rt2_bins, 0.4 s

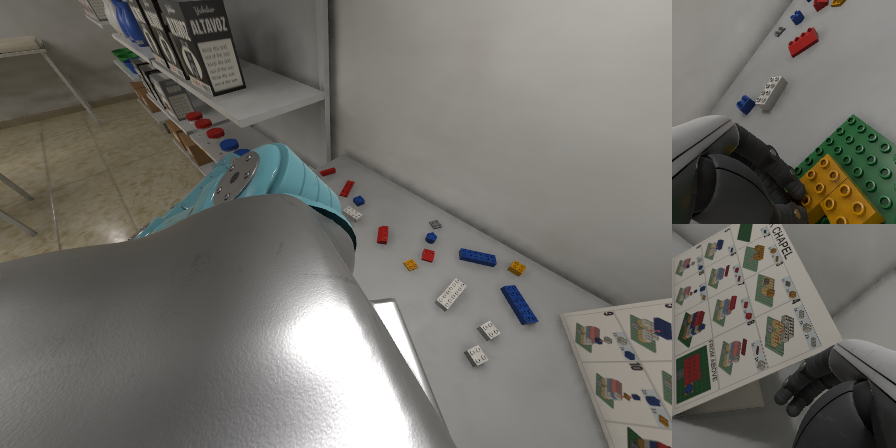R 469 -301 237, 0 0 -100, 96 29 0, 51, tips 15 14 124, 21 80 125, 4 79 125. L 31 616 42, 2 1 -100, -100 -9 -2, 4, tips 15 -38 124, 24 -57 126, 6 -57 126. Base. Head 78 49. Camera 91 76 583, 14 65 -75, 98 -21 0

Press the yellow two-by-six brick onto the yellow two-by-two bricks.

0 128 128 128 128 128 128 119 128 128 128 128 128 128 128 128 128 127 129 129 128 128 128 223 128 129 128 128 128 128 128 127 128 128 128 128 128 128
